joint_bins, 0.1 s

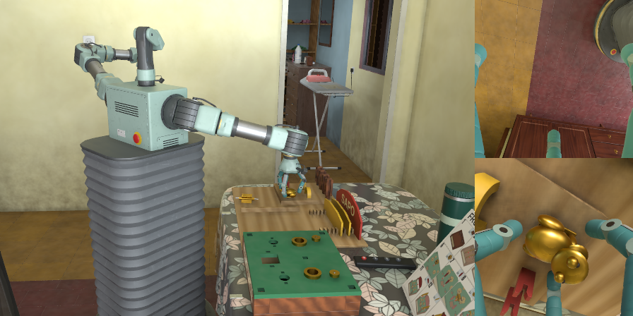R joints 69 49 -85 91 -133 95 57, 509 -310 49, 0 0 -100, -73 68 0, 75, tips 0 -46 146, 39 23 146, -39 23 147. L joints -4 115 5 104 -97 102 -107, 361 503 338, 0 0 -100, 0 -100 0, 142, tips 0 82 147, 71 -41 147, -71 -41 147. Torso joints 370. Base. Camera -886 -1298 737, 70 65 -30, 68 -73 1

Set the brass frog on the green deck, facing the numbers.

128 128 128 128 128 128 128 126 128 131 128 124 126 128 131 126 128 128 128 128 128 128 128 128 255 128 128 128 128 128 128 128 128 128 128 128 128 128
